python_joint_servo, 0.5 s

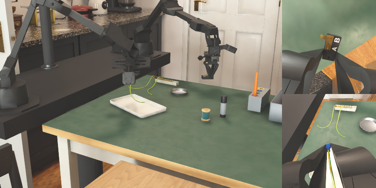R joints 38 26 96 52 57 71, 351 -71 112, -27 63 -73, 90 44 4, 9. L joints 25 48 56 1 72 58, 575 230 64, 6 -4 -100, -56 83 -7, 24. Camera 1154 -1322 540, -50 81 -33, 85 52 -1
right.servo_j([0.663, 0.461, 1.682, 0.909, 0.999, 1.247])
right.gripper.move(0.009)
left.servo_j([0.430, 0.832, 0.976, 0.015, 1.261, 1.019])
left.gripper.move(0.024)

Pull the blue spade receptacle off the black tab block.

right.servo_j([0.638, 0.519, 1.638, 0.826, 1.077, 1.183])
right.gripper.move(0.000)
left.servo_j([0.412, 0.957, 0.904, -0.010, 1.235, 1.050])
left.gripper.move(0.014)
